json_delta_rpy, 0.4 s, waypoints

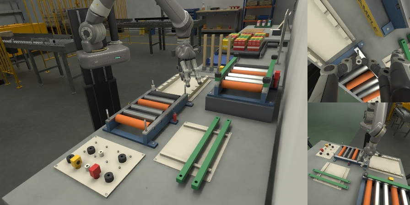R 459 354 158, 6 -1 -100, 99 -14 6, 12, tips 0 -19 175, 30 103 174, 0 17 178, -30 95 177. Base. Camera 1299 -231 538, -81 38 -45, 46 89 -8

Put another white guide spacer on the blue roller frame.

{"arm": {"position": {"x": -0.1, "y": 0.1, "z": -29.0}, "rotation": {"roll": 0.1, "pitch": -0.1, "yaw": 0.0}, "grip": 0.00, "thumb": {"thumb_x": 0.0, "thumb_y": 6.1, "thumb_z": -2.5}, "index": {"index_x": 0.0, "index_y": 5.1, "index_z": -3.8}, "middle": {"middle_x": 0.0, "middle_y": -9.1, "middle_z": -3.1}, "ring": {"ring_x": 0.0, "ring_y": 0.6, "ring_z": -0.4}}}
